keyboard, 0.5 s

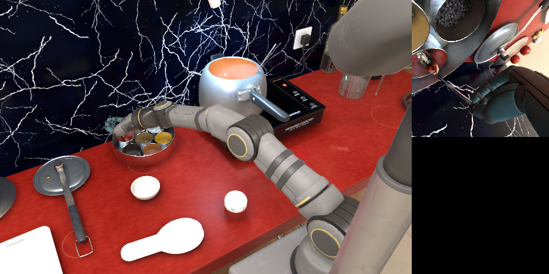R -298 689 888, -63 16 76, -67 40 -63, 0, tips 13 35 104, 18 45 105, 3 45 105. Camera 810, 0 65 76, 100 0 0

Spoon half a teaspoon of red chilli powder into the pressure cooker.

> a6 f15 s8 i10 q4 l12 thumb 0 1 -1 index 0 0 -1 middle 0 -1 0
